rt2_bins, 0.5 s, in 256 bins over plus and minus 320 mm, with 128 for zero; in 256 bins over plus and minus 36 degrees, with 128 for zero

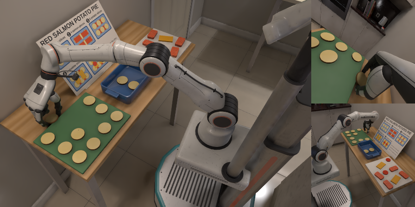R 746 268 22, 0 1 -100, 13 99 1, 32, tips 21 28 177, 21 102 178, 9 61 101, -14 57 90, -30 56 81. Base. Camera 97 678 909, 23 -59 -77, -92 -39 3

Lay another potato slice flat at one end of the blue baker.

0 124 129 146 128 128 128 224 128 128 128 128 128 128 128 128 128 128 128 127 128 128 127 128 128 128
